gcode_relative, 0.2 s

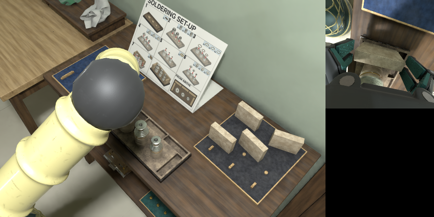R 654 -137 69, 0 0 -100, 98 -18 0, 112. Camera 199 -687 977, 49 36 -79, 60 -80 0

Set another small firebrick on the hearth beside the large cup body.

G91 G1 X-1.0 Y-0.5 Z15.7
